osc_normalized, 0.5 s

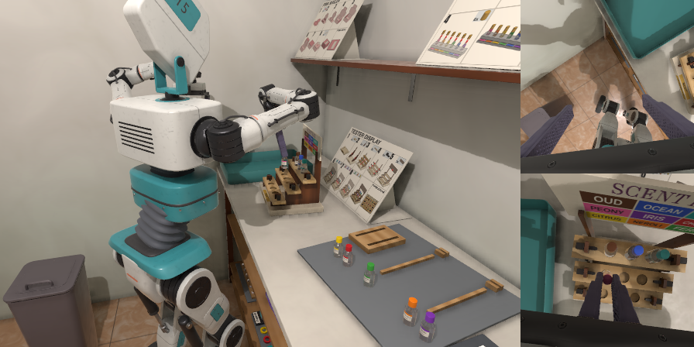R 549 -76 995, 18 -18 -97, -68 -73 1, 17. L 351 266 1116, 0 0 -100, 51 -86 0, 128. Base. Camera -528 -825 1407, 72 59 -36, 63 -78 -1

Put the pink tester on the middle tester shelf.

[0.002, 0.005, -0.126, -0.008, 0.001, -0.002, 0.99, 0.000, 0.000, 0.000, 0.000, 0.000, 0.000, -1.00, 0.000, 0.000, 0.000]
